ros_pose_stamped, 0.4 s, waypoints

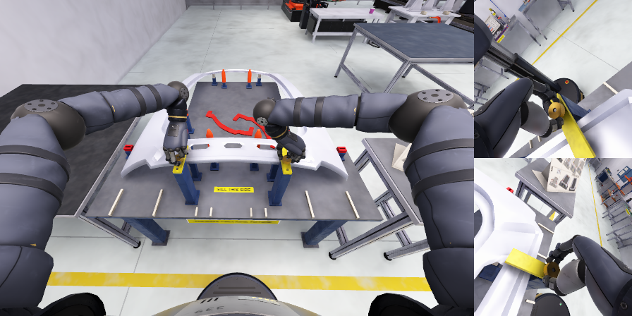R 533 -185 291, 0 1 -100, -13 -99 -1, 24, tips 15 26 124, 24 63 126, 6 67 125, -10 43 56, -22 42 51. L 533 215 292, 0 -1 -100, 99 -12 0, 25, tips 16 -26 124, 25 -67 126, 6 -65 125, -10 -43 56, -22 -42 51. Base. Head 0 50. Camera 127 -2 775, 64 0 -77, 0 -100 0
right_pose: {position: {x: 0.5330, y: -0.1848, z: 0.2911}, orientation: {x: -0.998, y: 0.063, z: 0.001, w: 0.005}}
right_gripper: {position: 0.0240}
right_thumb: {thumb_x: 0.0148, thumb_y: 0.0260, thumb_z: 0.1240}
right_index: {index_x: 0.0241, index_y: 0.0631, index_z: 0.1255}
right_middle: {middle_x: 0.0056, middle_y: 0.0669, middle_z: 0.1252}
right_ring: {ring_x: -0.0100, ring_y: 0.0429, ring_z: 0.0559}
right_little: {little_x: -0.0219, little_y: 0.0417, little_z: 0.0509}
left_pose: {position: {x: 0.5328, y: 0.2146, z: 0.2919}, orientation: {x: 0.749, y: 0.662, z: -0.006, w: 0.004}}
left_gripper: {position: 0.0249}
left_thumb: {thumb_x: 0.0159, thumb_y: -0.0261, thumb_z: 0.1243}
left_index: {index_x: 0.0245, index_y: -0.0668, index_z: 0.1256}
left_middle: {middle_x: 0.0065, middle_y: -0.0652, middle_z: 0.1254}
left_ring: {ring_x: -0.0097, ring_y: -0.0426, ring_z: 0.0557}
left_little: {little_x: -0.0220, little_y: -0.0418, little_z: 0.0507}
base: {forward: 0.0000, left: 0.0000, turn_left: 0.000}
head: {pan: 0.001, tilt: 0.874}

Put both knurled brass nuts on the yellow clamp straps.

right_pose: {position: {x: 0.5294, y: -0.1822, z: 0.2920}, orientation: {x: -0.989, y: 0.146, z: 0.001, w: 0.004}}
right_gripper: {position: 0.0293}
right_thumb: {thumb_x: 0.0139, thumb_y: 0.0223, thumb_z: 0.1242}
right_index: {index_x: 0.0240, index_y: 0.0658, index_z: 0.1258}
right_middle: {middle_x: 0.0056, middle_y: 0.0701, middle_z: 0.1259}
right_ring: {ring_x: -0.0101, ring_y: 0.0431, ring_z: 0.0558}
right_little: {little_x: -0.0212, little_y: 0.0408, little_z: 0.0516}
left_pose: {position: {x: 0.5330, y: 0.2158, z: 0.2915}, orientation: {x: 0.797, y: 0.604, z: -0.002, w: -0.003}}
left_gripper: {position: 0.0309}
left_thumb: {thumb_x: 0.0160, thumb_y: -0.0221, thumb_z: 0.1245}
left_index: {index_x: 0.0247, index_y: -0.0705, index_z: 0.1258}
left_middle: {middle_x: 0.0063, middle_y: -0.0689, middle_z: 0.1256}
left_ring: {ring_x: -0.0107, ring_y: -0.0423, ring_z: 0.0558}
left_little: {little_x: -0.0216, little_y: -0.0418, little_z: 0.0507}
